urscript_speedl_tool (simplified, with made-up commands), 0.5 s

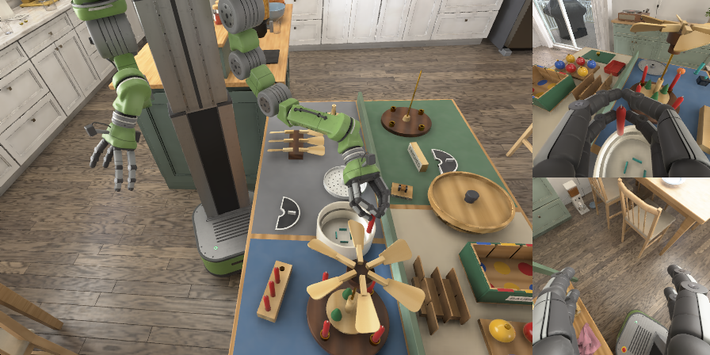R -481 563 595, -41 79 -46, -74 0 67, 126, tips 18 -74 147, 18 74 147, -18 74 147, -18 -74 147. L 238 644 479, 22 44 -87, -97 -1 -25, 0, tips 18 7 146, 18 -6 146, -18 -13 147, -18 13 147. Base. Camera 839, -5 71 70, 100 8 0

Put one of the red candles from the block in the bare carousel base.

right: speedl(in_tool([0.000, 0.000, -0.001, 0.00, 0.00, 0.00]), a=5)
right: rq_move(0)
right: set_thumb([0.000, 0.000, 0.000])
right: set_index([0.000, 0.000, 0.000])
right: set_middle([0.000, 0.000, 0.000])
right: set_ring([0.000, 0.000, 0.000])
left: speedl(in_tool([-0.019, -0.227, -0.069, 0.48, 0.00, -0.23]), a=5)
left: rq_move(254)
left: set_thumb([0.000, 0.000, 0.000])
left: set_index([0.000, 0.000, 0.000])
left: set_middle([0.000, 0.000, 0.000])
left: set_ring([0.000, 0.000, 0.000])
set_base([0.000, 0.000, 0.000])
